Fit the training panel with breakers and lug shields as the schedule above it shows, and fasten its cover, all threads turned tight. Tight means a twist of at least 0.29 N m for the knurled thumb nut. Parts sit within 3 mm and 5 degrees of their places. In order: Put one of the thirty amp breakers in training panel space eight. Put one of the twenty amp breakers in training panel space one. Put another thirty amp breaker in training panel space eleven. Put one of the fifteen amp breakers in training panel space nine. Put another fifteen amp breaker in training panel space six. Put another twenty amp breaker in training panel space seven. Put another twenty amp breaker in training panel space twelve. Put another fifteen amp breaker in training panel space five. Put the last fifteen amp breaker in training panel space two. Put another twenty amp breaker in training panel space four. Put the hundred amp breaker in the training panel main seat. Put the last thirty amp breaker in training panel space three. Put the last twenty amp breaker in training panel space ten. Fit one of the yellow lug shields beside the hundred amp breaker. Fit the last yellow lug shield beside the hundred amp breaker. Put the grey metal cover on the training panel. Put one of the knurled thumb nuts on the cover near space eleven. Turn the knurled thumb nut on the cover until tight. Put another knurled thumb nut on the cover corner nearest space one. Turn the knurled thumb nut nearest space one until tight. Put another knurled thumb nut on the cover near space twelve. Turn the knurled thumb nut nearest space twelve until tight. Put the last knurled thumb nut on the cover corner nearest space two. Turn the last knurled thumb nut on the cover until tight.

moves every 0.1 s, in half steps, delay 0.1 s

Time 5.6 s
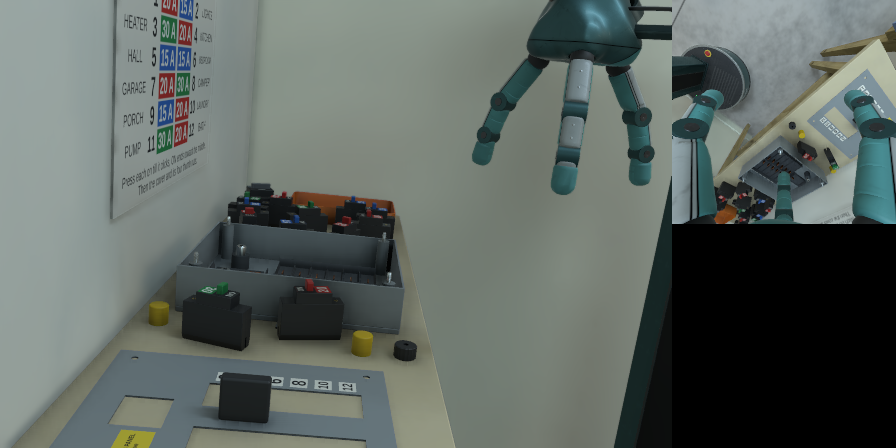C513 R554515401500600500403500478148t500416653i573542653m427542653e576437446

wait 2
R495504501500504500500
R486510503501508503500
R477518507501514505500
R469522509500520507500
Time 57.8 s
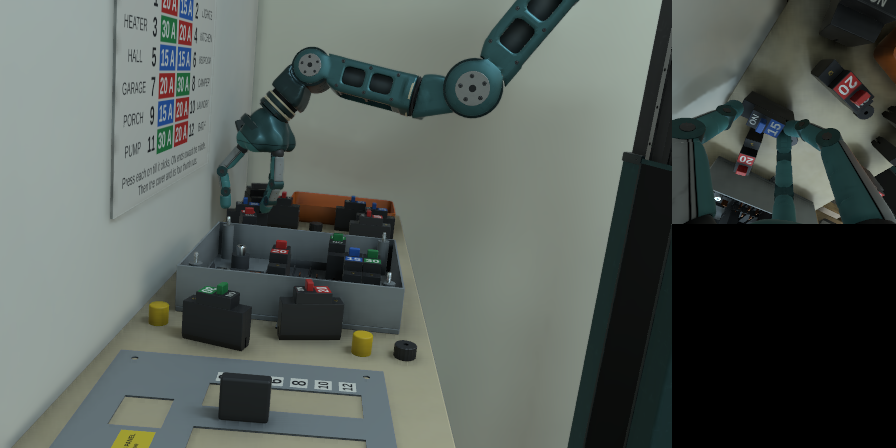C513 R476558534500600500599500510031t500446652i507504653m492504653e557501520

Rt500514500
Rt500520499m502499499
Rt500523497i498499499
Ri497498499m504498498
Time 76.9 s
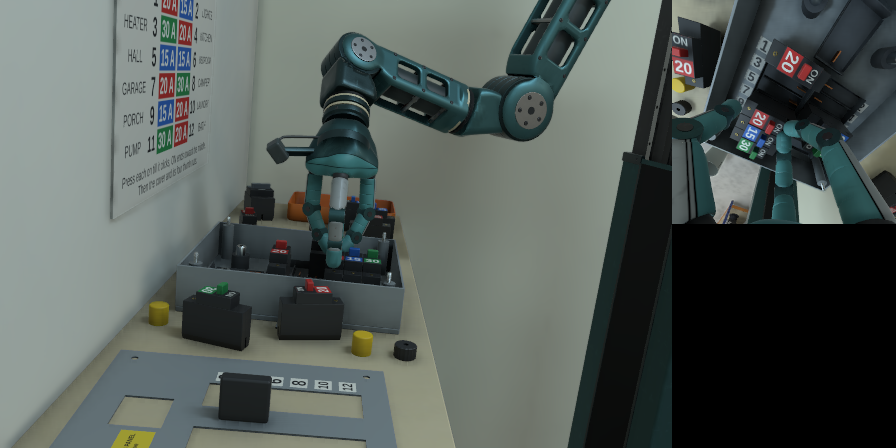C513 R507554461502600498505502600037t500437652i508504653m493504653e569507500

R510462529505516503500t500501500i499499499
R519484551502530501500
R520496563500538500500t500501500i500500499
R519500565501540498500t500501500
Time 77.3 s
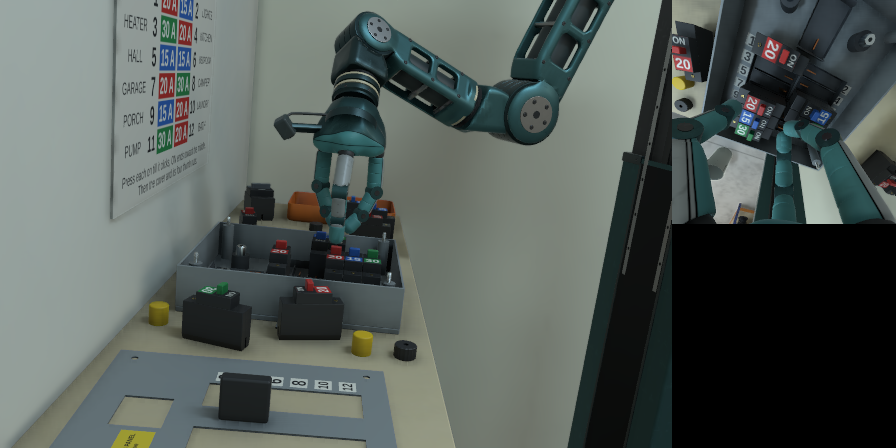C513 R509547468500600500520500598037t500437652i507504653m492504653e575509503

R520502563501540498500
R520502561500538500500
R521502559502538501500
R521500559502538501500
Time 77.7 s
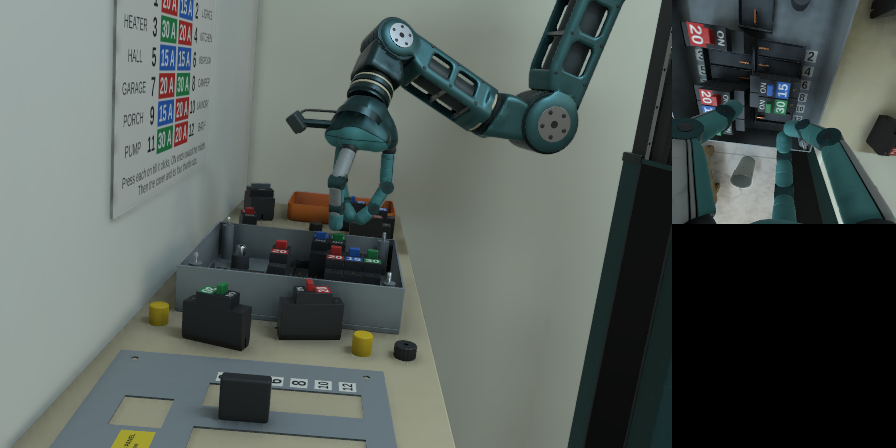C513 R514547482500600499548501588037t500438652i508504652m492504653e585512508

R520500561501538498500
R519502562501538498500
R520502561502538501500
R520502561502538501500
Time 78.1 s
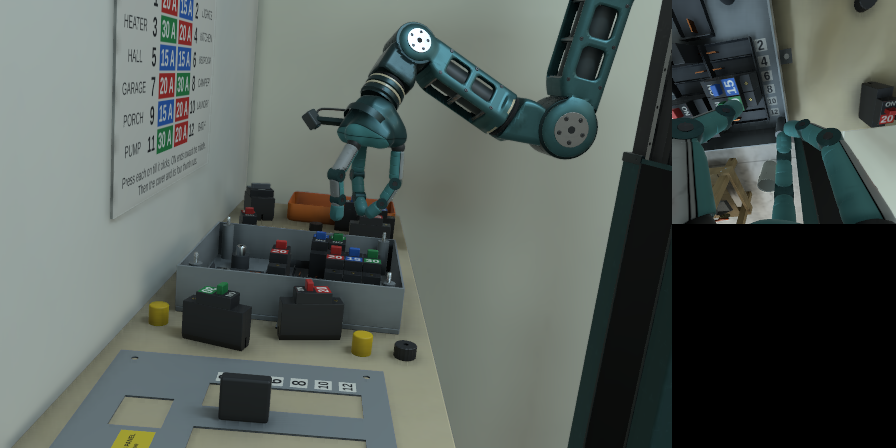C513 R518548495500600499571500570037t500438652i508504652m492504653e593513510

R520500561502538501500
R520500561501538498500
R520502561501538498500
R520502561500538500500
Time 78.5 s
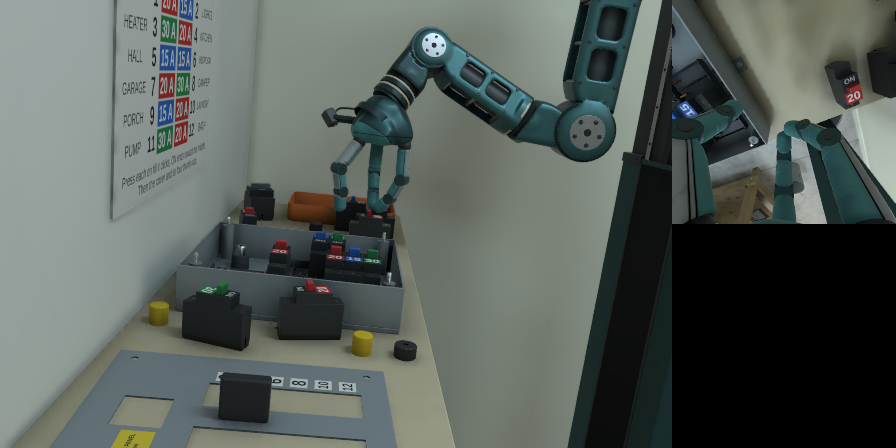C513 R522548509500600499588500547037t500438652i508504652m492504653e600513510

R520502561502538501500
R520502561503540499500
R519506558501538498500
R517512557500536500500
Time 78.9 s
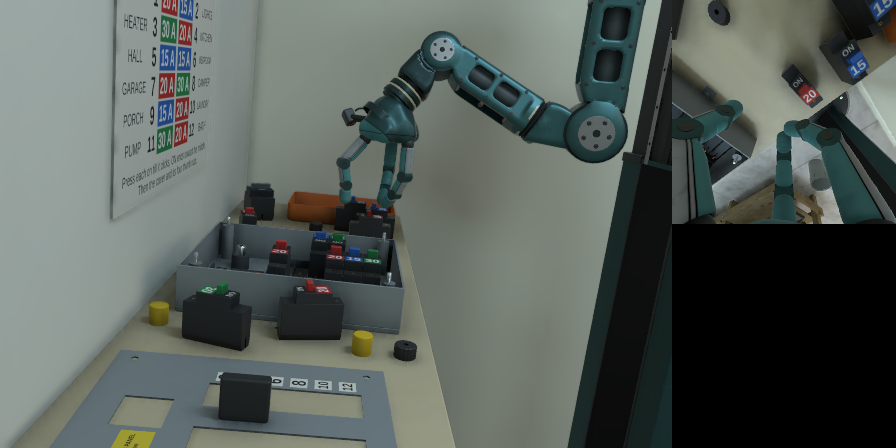C513 R527548522500600500598500519037t500438652i508504652m492504653e604513508

R515514546502530501500
R510512529503520499500
R505506515503510499500
R501502505500504500500
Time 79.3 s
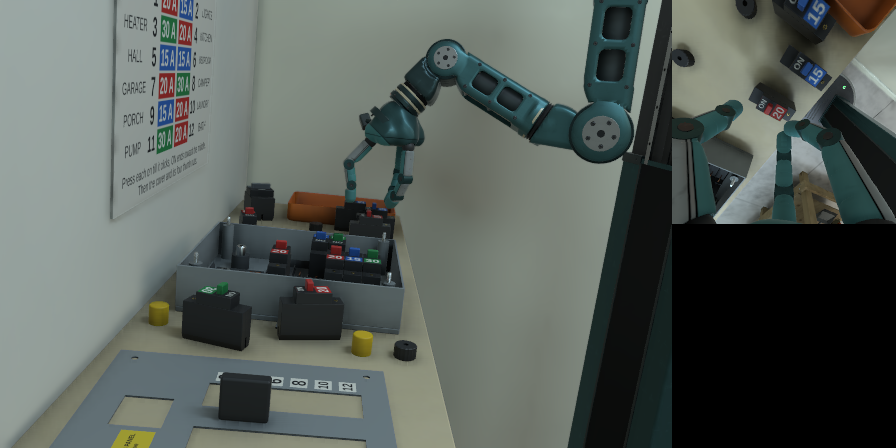C513 R529551531500600500600500500037t500438652i508504652m492504653e606513507

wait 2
R500500500
hold
R500504500
R500518500
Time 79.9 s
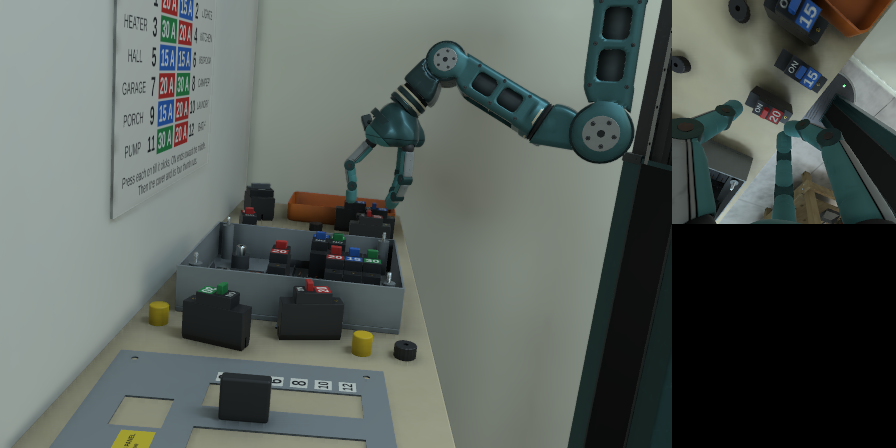C513 R529551531500600500600500499037t500438652i508504652m492504653e606513507

R500532500
R498536499
R496530500
R496516500
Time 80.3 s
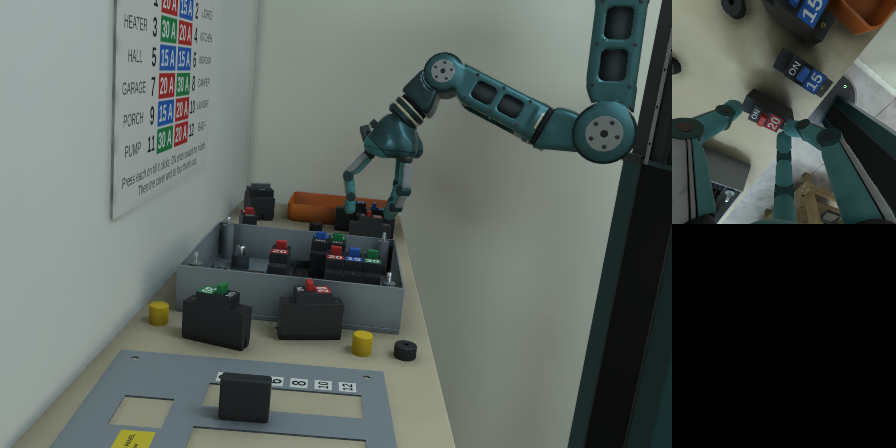C513 R529557531500600500600500499037t500438652i508504652m492504653e607513507

hold
R500502500m500500499
Rm501500498
Rt500514500m499501499
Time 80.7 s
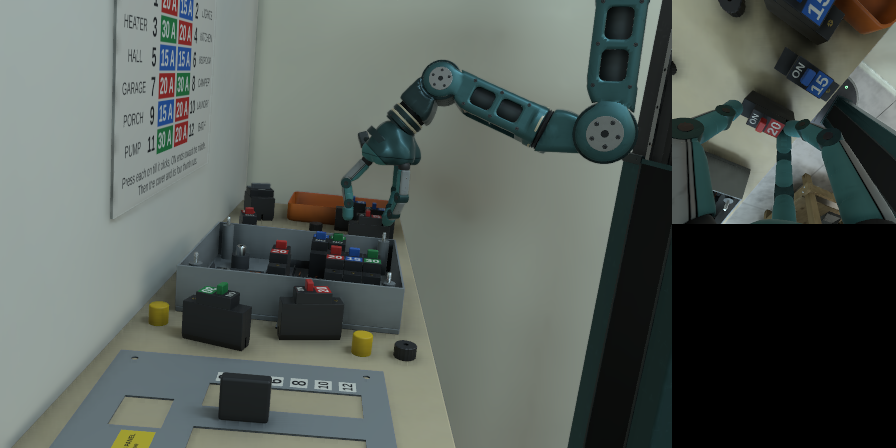C513 R529559531500600500600500499036t500438652i508504652m492504652e607513507

Rt500521500m501500500
hold
Rt500514500i500500501
R500500500t500520498i499499501m502499500
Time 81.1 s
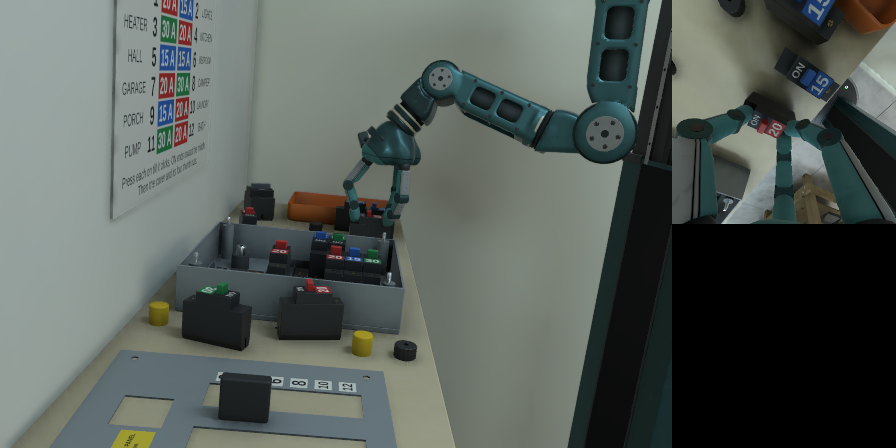C513 R529558531500600500600500499028t500452653i508505653m492505653e607513507

hold
Rt500519497i497498500m504498499
Ri496498499m505497498
Ri496498497m506496497
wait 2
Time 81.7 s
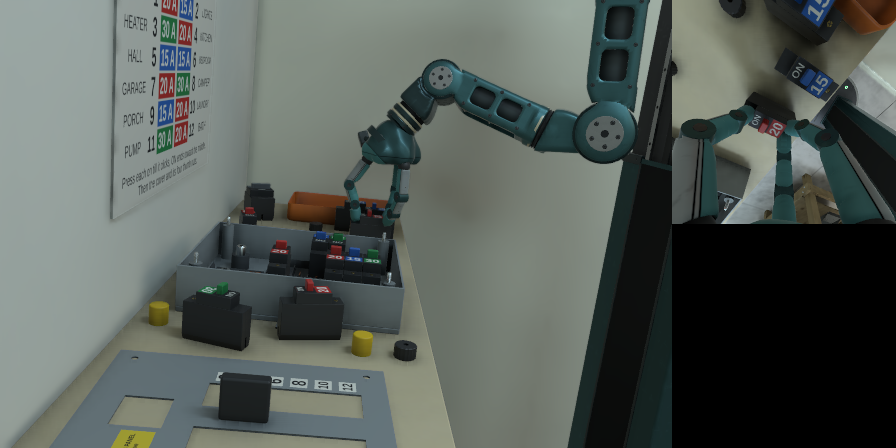C513 R529558531500600500600500499028t500453654i508505653m492505654e607513507

R500478500i499499499m501499499
R500452500i498499499m502499498
R500430500502490501500i497498498m503498497
R500420500500480500500i496498498m504498496
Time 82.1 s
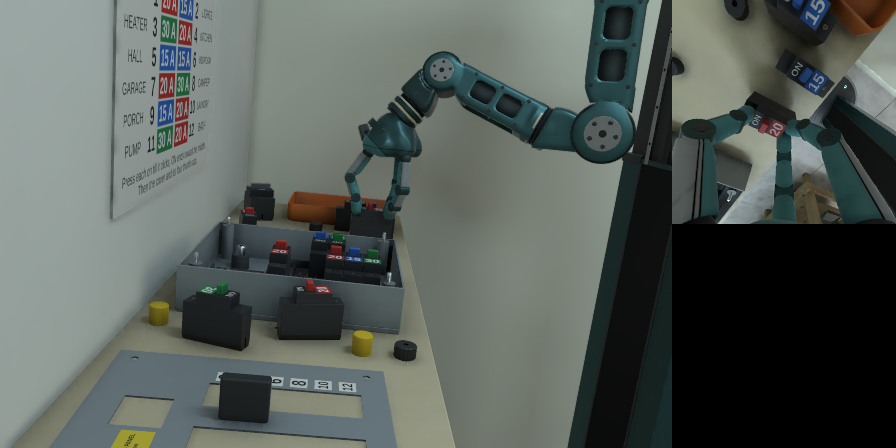C513 R529552531500600500600500500028t500453654i508505653m491505653e605513508

R500426500500472500500i495497497m505497496
R499442497501466498500i494497497m507496496
R496464484501464498500
R492478470498462499500
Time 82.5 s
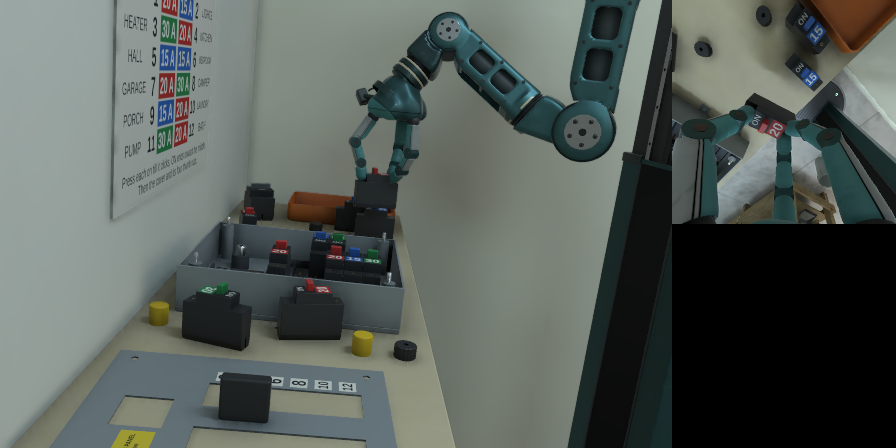C513 R529537530500600501598500522028t500453654i508505653m492505652e597513511

R492490458498462499500
R492498451500464500500
R491502448500464500500
R491500448498464499500
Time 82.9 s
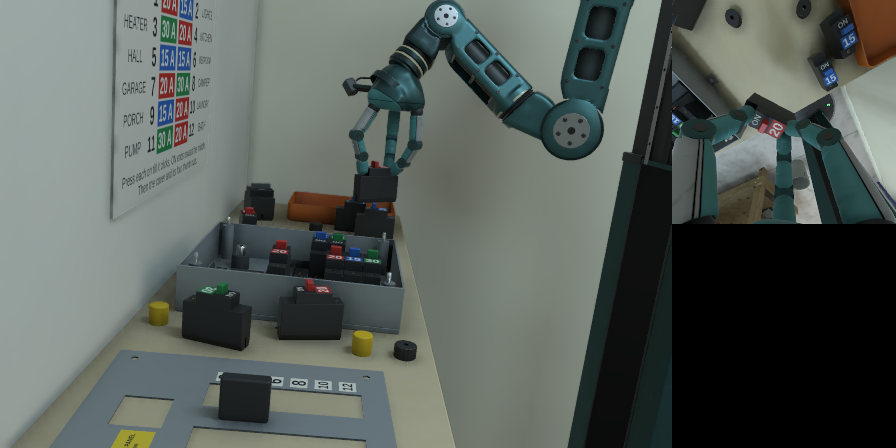C513 R527536521500600501588499548028t500453654i508505653m492505652e595513511

R491500448497464501500
R491502448497464501500
R491500448500464500500
R491500448500464500500
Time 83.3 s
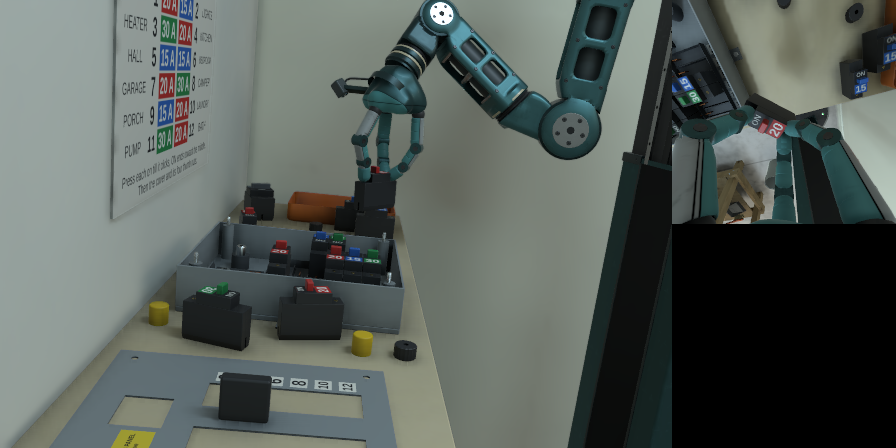C513 R525536510500600501571500570028t500453654i508505653m492505652e592513511

R491500448498464499500
R488500449497464501500
R490500450497464501500
R491500448500464500500
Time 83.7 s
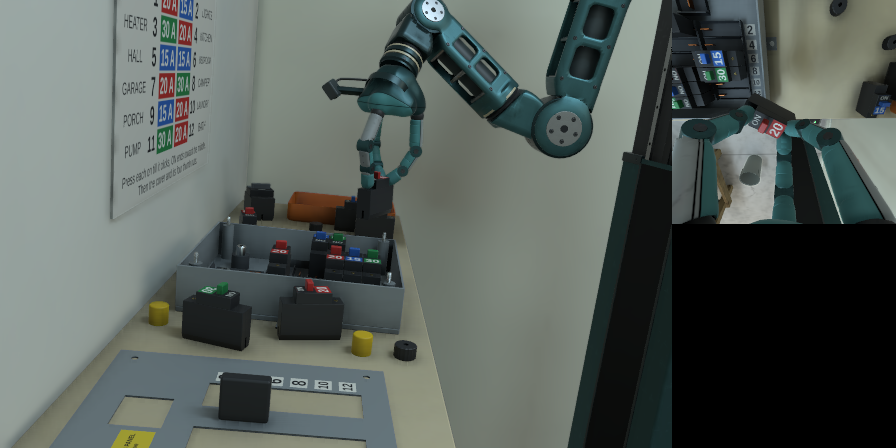C513 R523536498500600500549500587028t500453654i508505653m492505652e587512510

R491500448500464500500
R491500448498462499500
R490500450498464499500
R491500453500466500500
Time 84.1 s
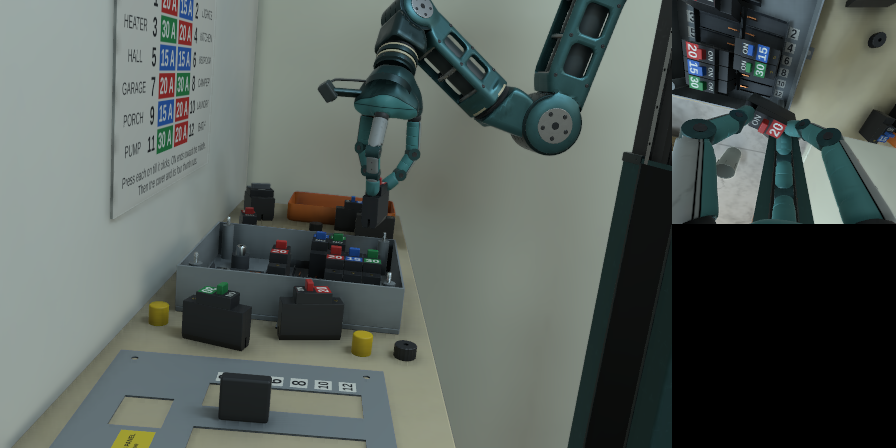C513 R521537487500600501523499597028t500453654i508505653m492505652e581511508

R492500463499474502500
R496500475497482501500
R498500487498490499500
hold
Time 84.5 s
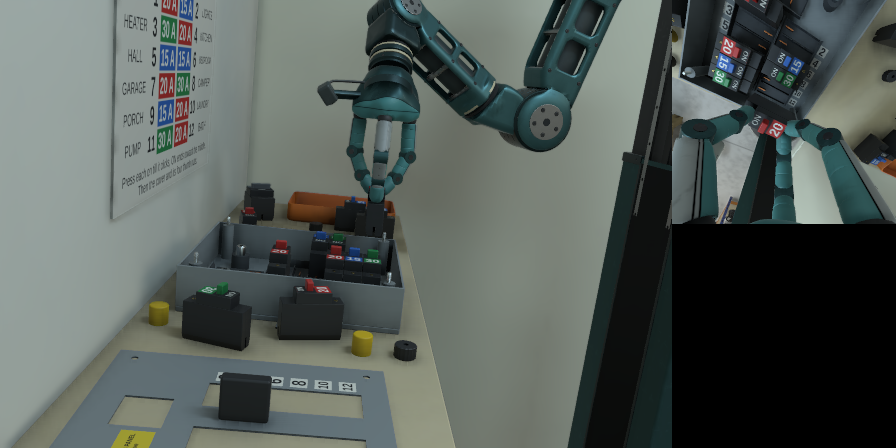C513 R520537480500600500506500600028t500453654i508505653m492505652e578510506

R500498500
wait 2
R500500500
R500502500499500502500
R500516500499500506500
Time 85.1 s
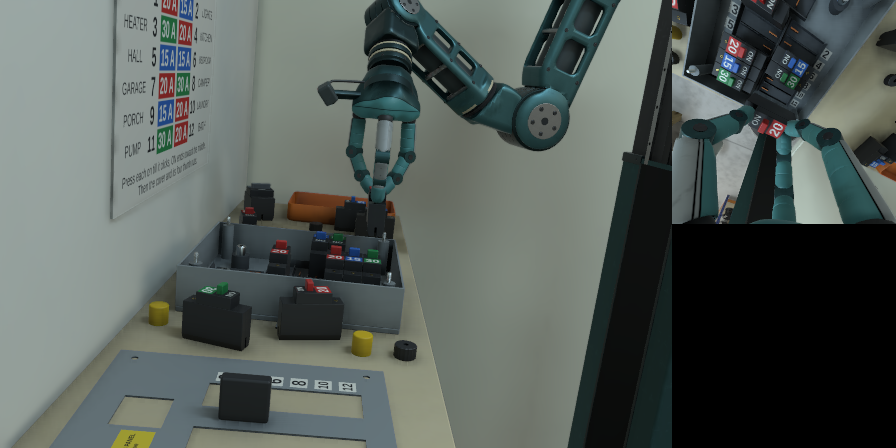C513 R520537479500600500505500600028t500453654i508505653m492505652e578510506

R503534499498500508500
R503546499499500506500
R501552498
R500550500
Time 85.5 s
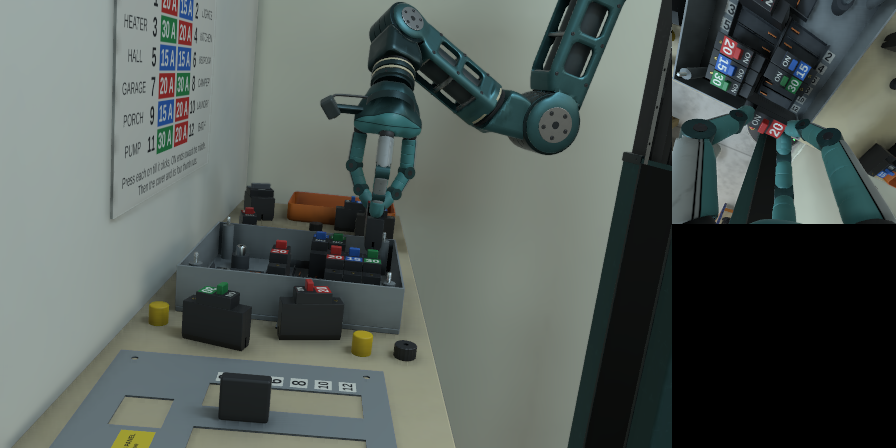C513 R520545479496600499505501600028t500453654i508505653m492505652e584512507

R500546500
R500534500
R500526500
R500522500
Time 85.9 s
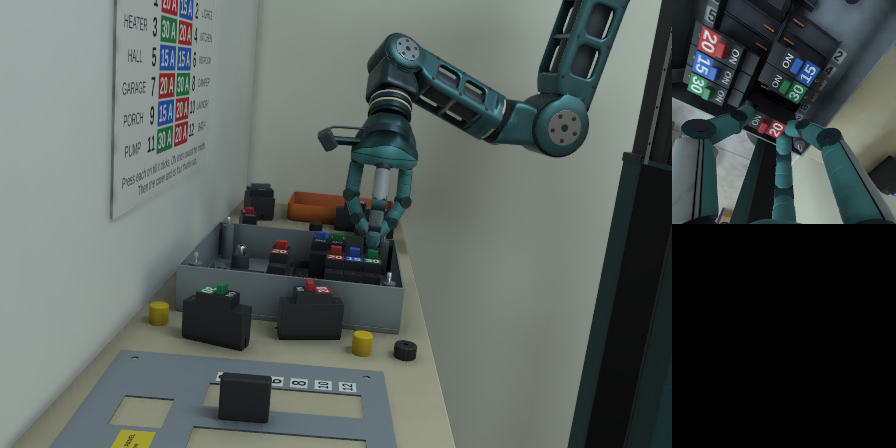C513 R520554479496600499505501600028t500453654i508505653m492505652e586512508

R502522501
R502522501
R502528501i499499500m502499501
R500528500
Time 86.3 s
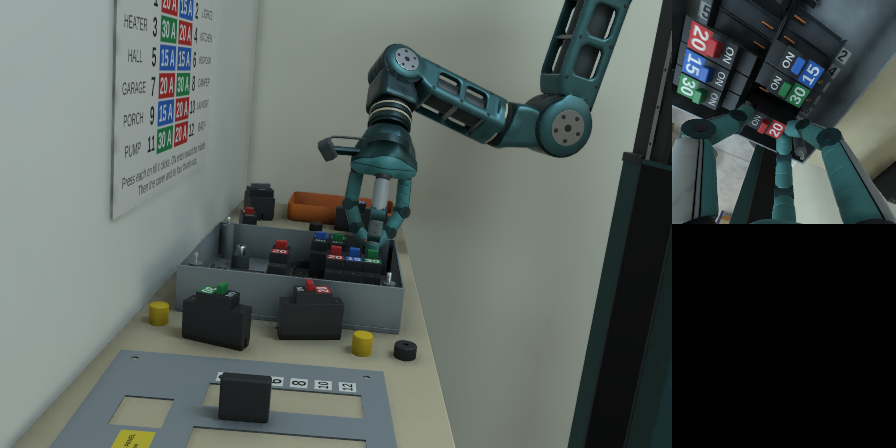C513 R520556479494600498505502600027t500453654i508505652m492505652e587512508

R500526500m503498502
R500516500m502499501
R500504500
R498498499
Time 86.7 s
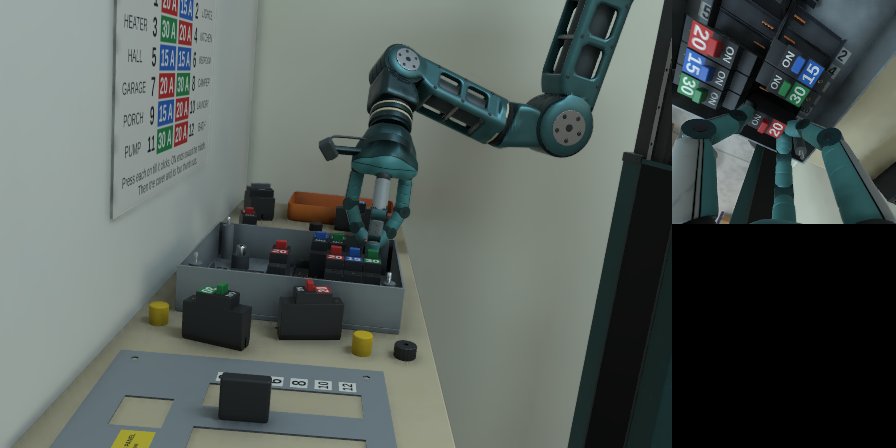C513 R520556479495600499505502600027t500453654i508505653m493504653e587512508

R500496500
R500496500
R500496500
Rm502499500
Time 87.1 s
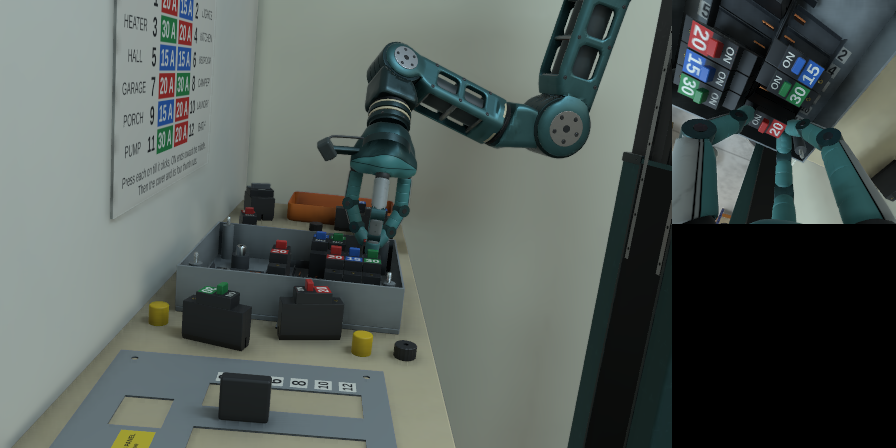C513 R520555479496600500505501600028t500453654i509505653m492505654e586512508

hold
Rt500494499m501499498
Rt500468496i497498498m502499497
Rt500468496i495497497m503498496
Rt500474496i495497496m504498496
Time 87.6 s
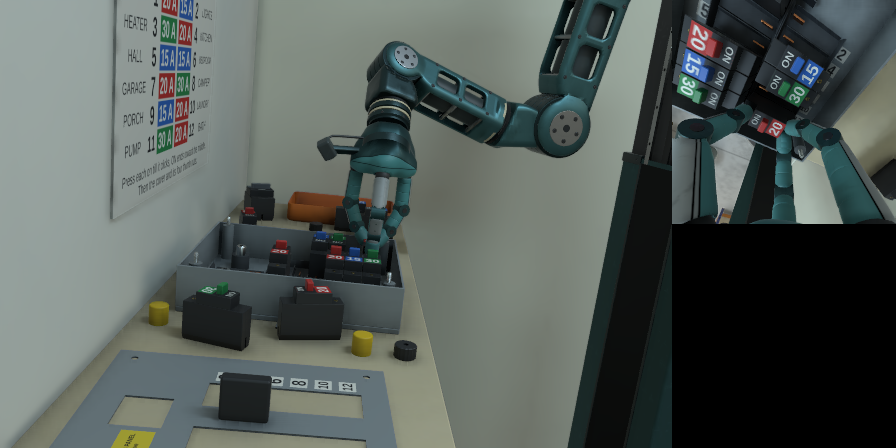C513 R520555480496600500505501600040t500434653i508505653m492505652e586512508

Rt500499500i495497496m505497497
Rt500507502i498499499m502499500
Rt500514502i500500501m501500501
Rt500513501i500500501m500500501
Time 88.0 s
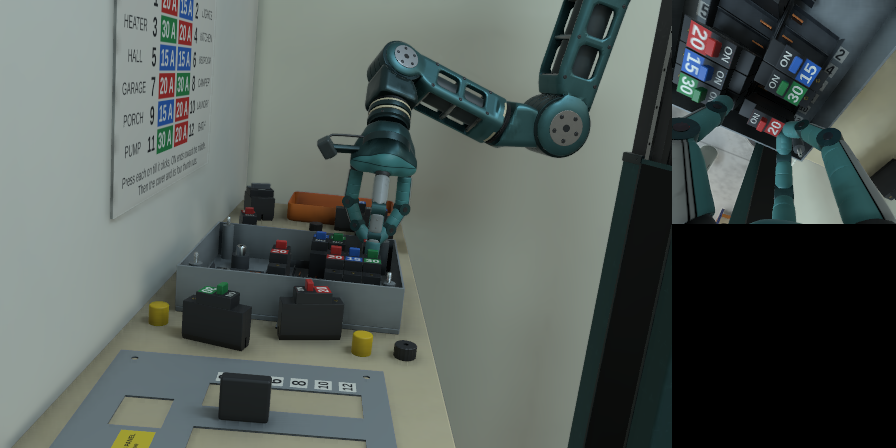C513 R520555480496600499505501600041t500430653i507504652m493504652e586512508

Rt500504500m500500501
Rt500497499m501500501
hold
Rt500497500m502499501
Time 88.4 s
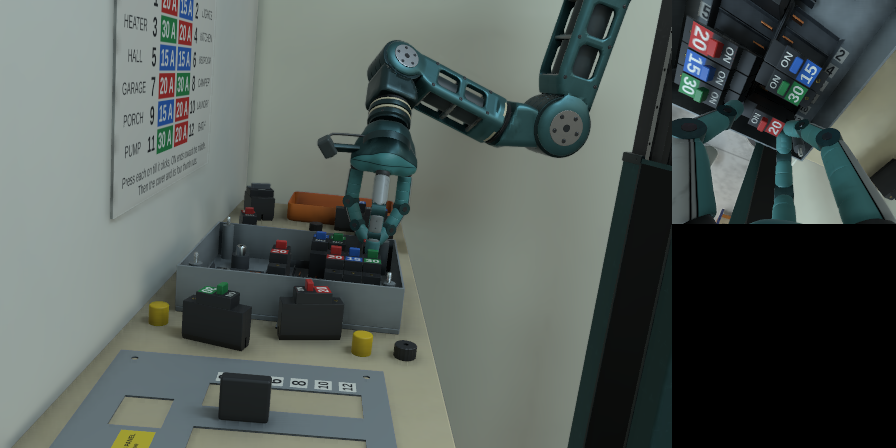C513 R520555480496600499505501600037t500437653i507504653m492505653e586512508

hold
R501498498m503498498
R500480500500500496500
R499462509501502494500
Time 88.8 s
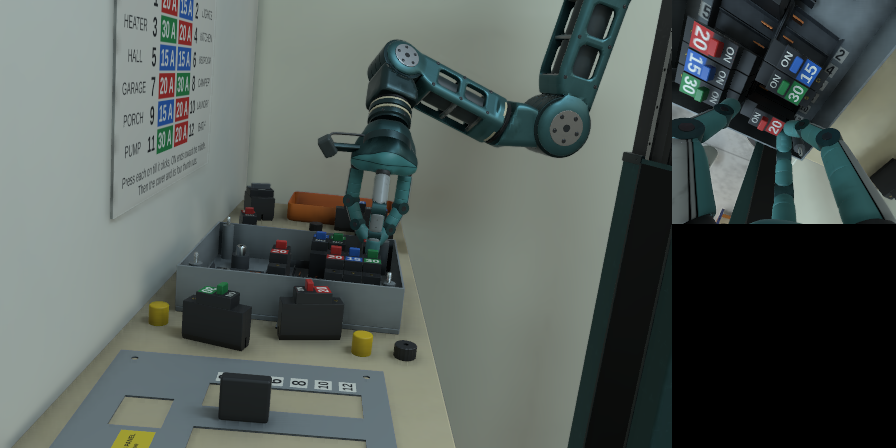C513 R520553480497600499505501600038t500435653i508504653m493504653e585512508

R499464541501508494500t500501500m500500499
R499478576501516494500t500502500
R494490596500520496500t500503500
R489498601501522498500
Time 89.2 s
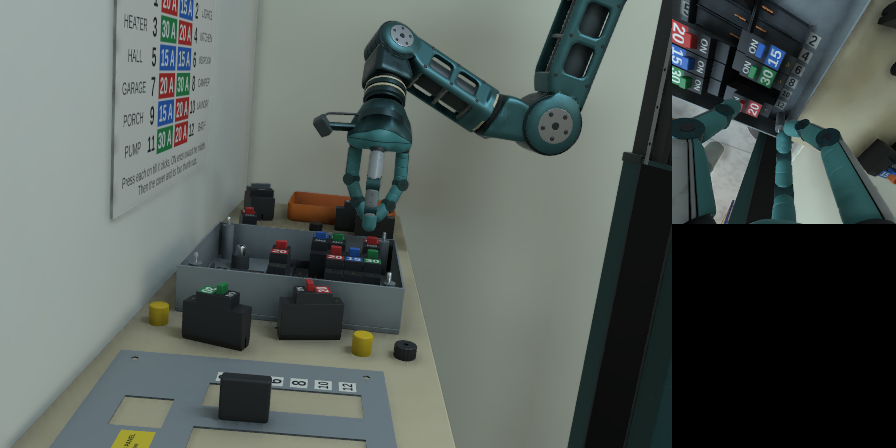C513 R519547493500600500515500599037t500437653i508504653m493504653e584512510

R491502602501522498500
R494502601501522498500
R501502600503520499500
R505500601503520499500
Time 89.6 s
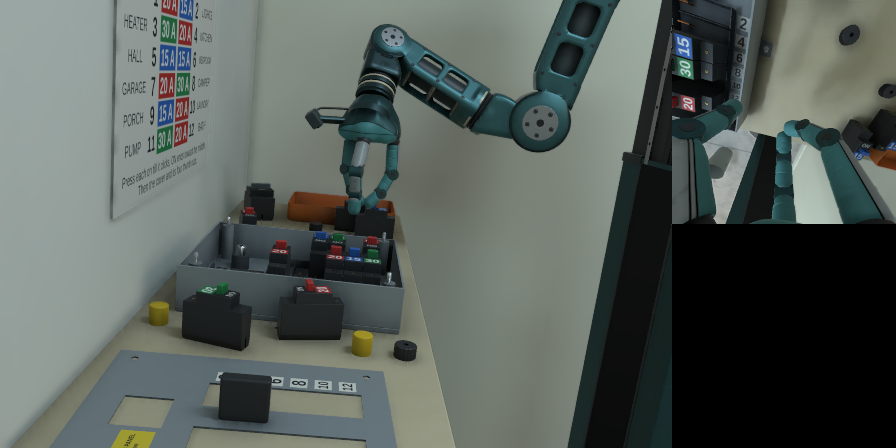C513 R518548515501600499531500595037t500438653i508504653m493504653e582511515

R511500602503522499500
R512502600503522499500
R508506596501522498500
R503510588501520498500
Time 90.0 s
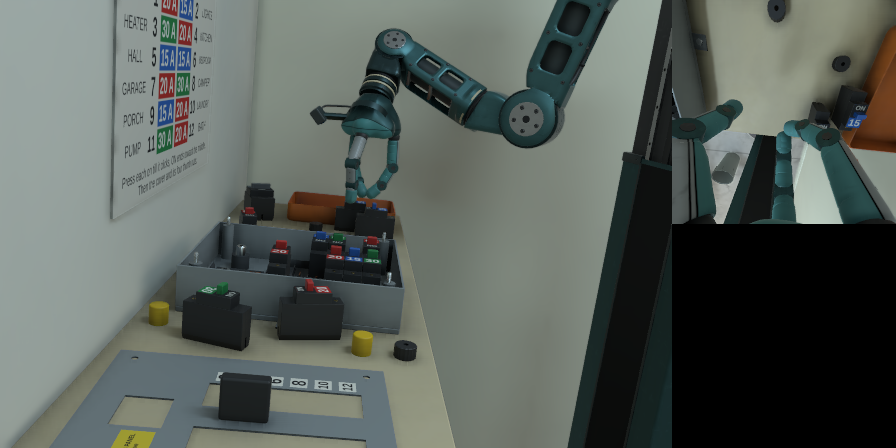C513 R520548537502600499546500589037t500438653i508504653m493504653e581511521

R501512566503514499500
R501512542503510499500
R499508521
R500504507
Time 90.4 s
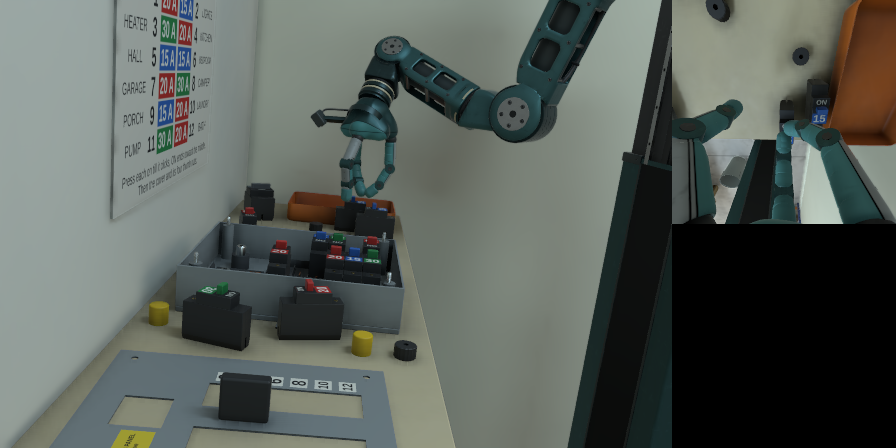C513 R520551548502600500554499584037t500438653i508504653m493504653e579510525

hold
R500500500
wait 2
Rt500525500m491505500
Rt500522503
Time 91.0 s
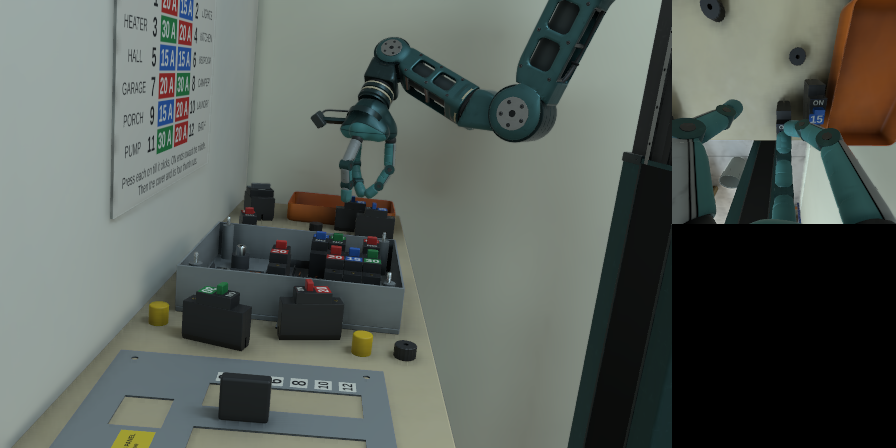C513 R520551548502600500553498585034t500443654i507504653m491505652e579510525

Rt500517504m489506501
Rt500516502m486508502
Rt500519500m486508502
Rt500522498m485508502
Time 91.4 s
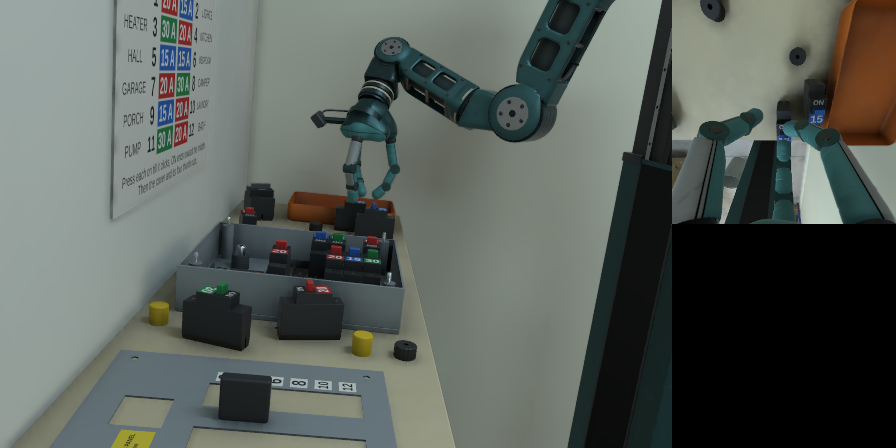C513 R520551548502600500553498585028t500470657i507504653m476514654e579510525

Rt500522496m485509501
Rm485508500
Rm486508499
Rm486508498
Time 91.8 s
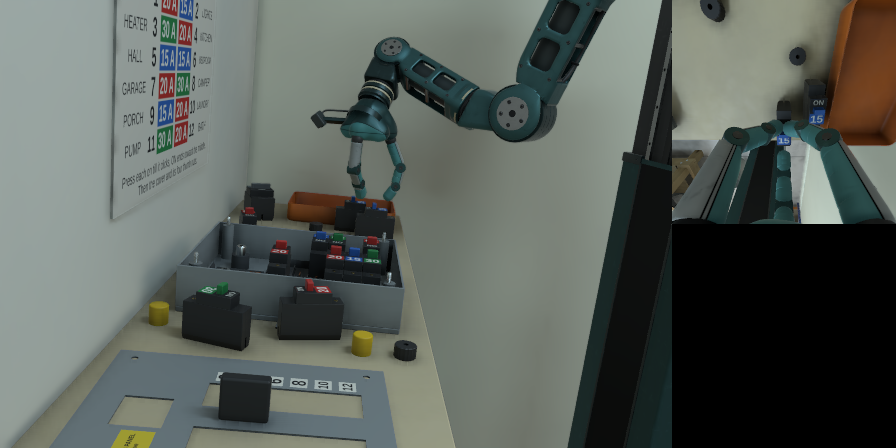C513 R520551548502600500553498585027t500491653i507504653m459524655e579510525

Rm488507498
hold
R500504500
R500518500
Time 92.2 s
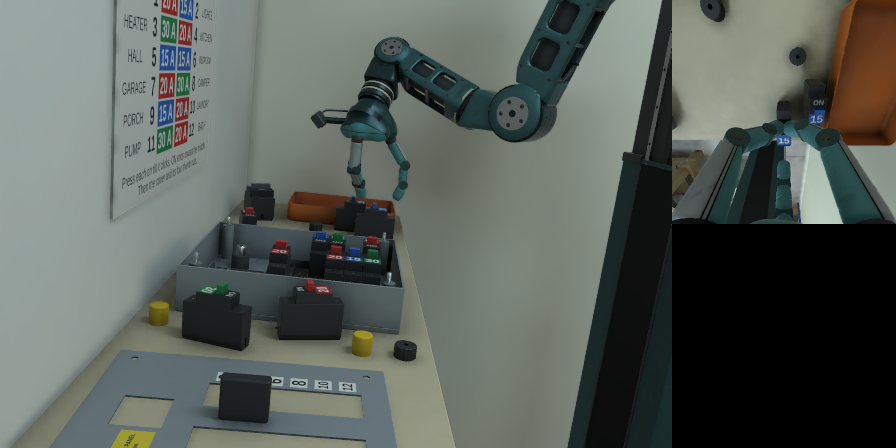C513 R520551548502600500553498585035t500491653i507504653m447530653e579510525

R500532500
R503534499
R505530499
R504518500499500502500
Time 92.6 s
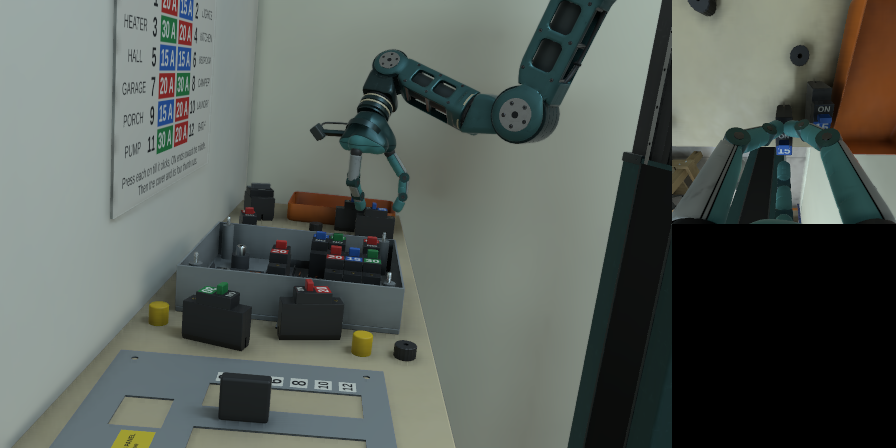C513 R521558548503600500553498585036t500491653i507504653m447531653e581510524

hold
hold
Rt500501499m510494500
Rm518490500
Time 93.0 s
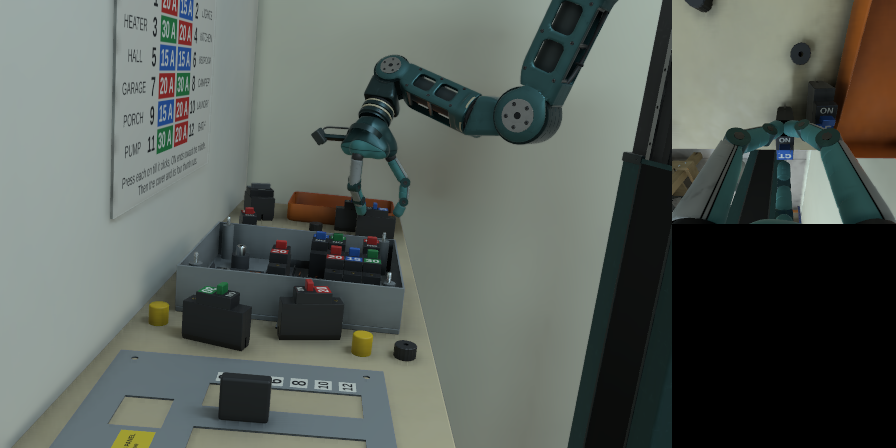C513 R521558548502600500553499585034t500491653i507504653m449530653e581510524

hold
Rm512493499
Rt500501500m517490497
Ri500500499m520489496
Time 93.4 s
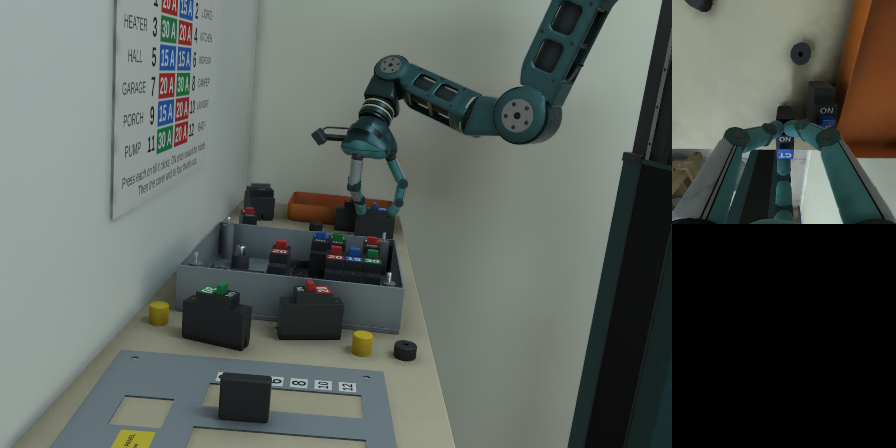C513 R521558548502600500553499585028t500491653i507504653m458524653e581510523

Rt500502500
Rt500503499i499499499
Ri498499499
Rt500504498i497498499
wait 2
R500476500504500505500
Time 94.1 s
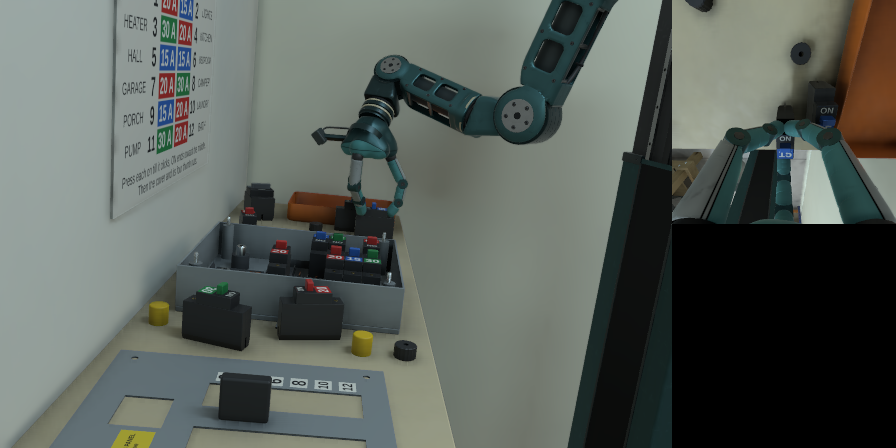C513 R521558548502600500553499585027t500491653i508505653m458524653e581510523

R501450498507500511500
R504424498508498521500
R504408498510496527500
R503412495508492530500
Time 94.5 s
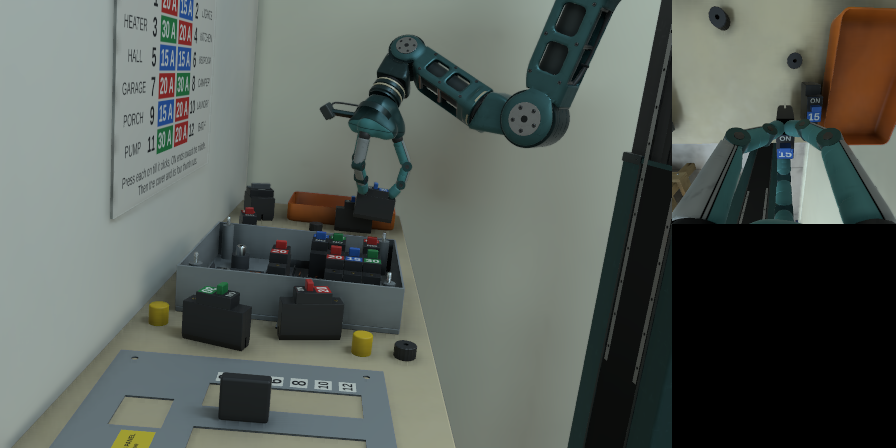C513 R521543548487599506552502585027t500491653i508505653m459524653e585511521

R501426487505486531500
R493448461500482528500
R484468432496480523500
R480484412493478516500
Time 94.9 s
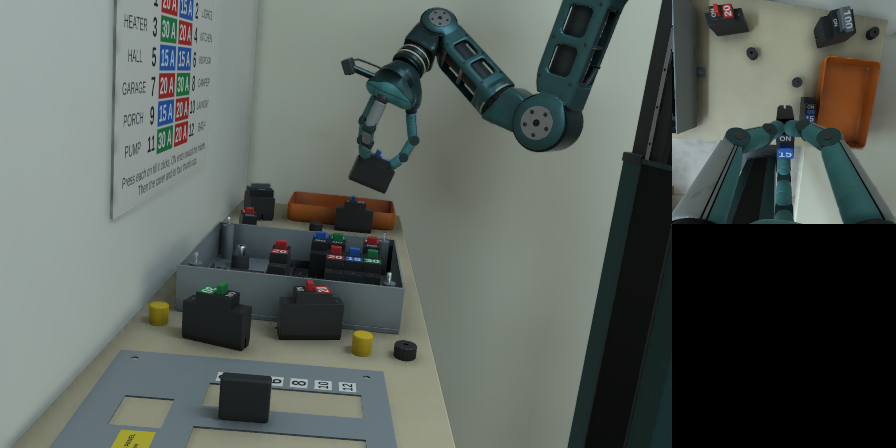C513 R519531540466594504540511591027t500491653i508505653m459524653e590512518

R478494401490476513500
R477498398491476511500
R477498398494478510500
R477498398497478510500
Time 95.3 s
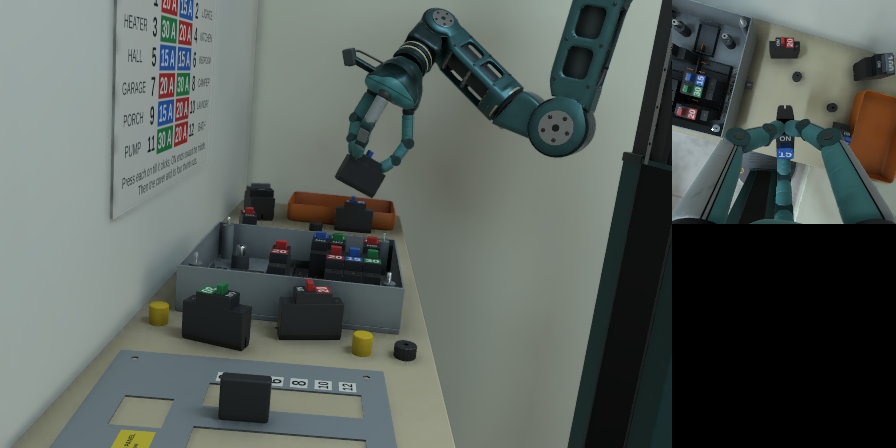C513 R514530517459591492523518596027t500491653i508505653m459524653e593513513

R477498398498478511500
R478498396501480514500
R479496399503482518500
R479492402503482523500
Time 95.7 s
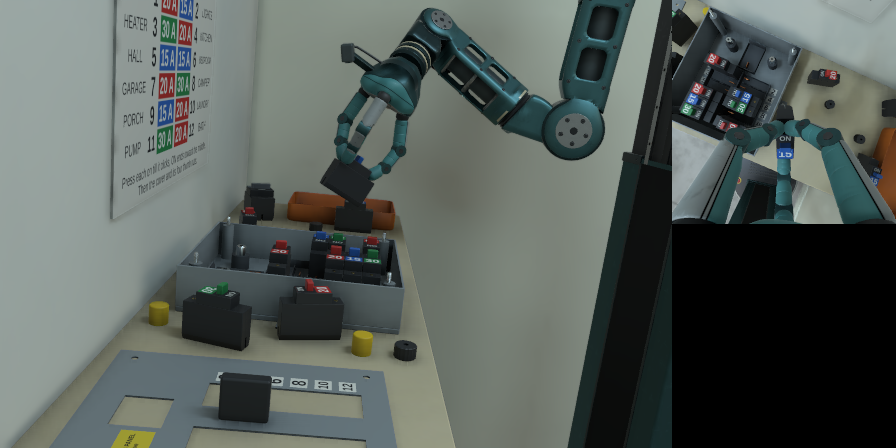C513 R509529495451586487506519598027t500491653i508505653m459524653e596513510

R482490413506478525500
R490496447525454529500
R496500484546428537500
R497500501558420539500
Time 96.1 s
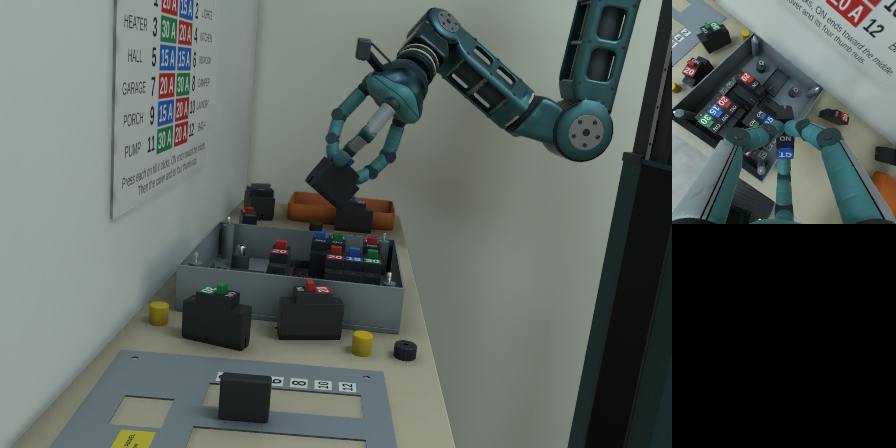C513 R506528483438577483470498596027t500491653i508505653m459524653e595513510

R499500502564420538500
R500500500568422538500
R503500499570426539500
R503500499572430540500
